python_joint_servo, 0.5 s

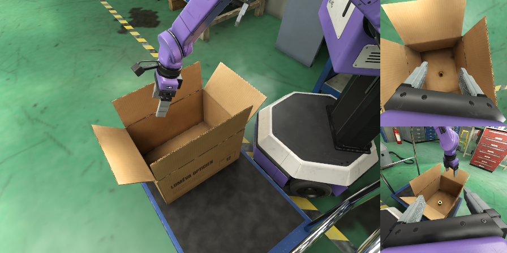R joints 144 48 22 129 59 -22 30, 449 -62 696, 28 88 -39, 94 -17 31, 94. L joints 131 1 6 92 -32 -29 -111, 613 252 559, 34 17 -93, 43 -90 -1, 76. Torso joints 406. Camera 378 695 1057, 19 -58 -79, -97 -21 -7
right.servo_j([2.510, 0.843, 0.388, 2.258, 1.031, -0.389, 0.523])
right.gripper.move(0.094)
left.servo_j([2.289, 0.019, 0.097, 1.599, -0.558, -0.502, -1.944])
left.gripper.move(0.076)
torso.move(0.406)

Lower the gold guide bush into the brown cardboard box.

finish()
